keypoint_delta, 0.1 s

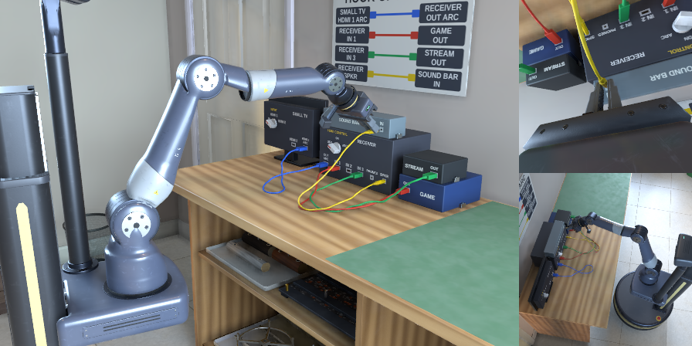R 312 279 1443, 62 65 44, -58 0 81, 11. Base. Camera 478, 0 27 96, 100 1 0

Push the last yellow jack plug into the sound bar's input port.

R504501502495498510507498493 B500500500
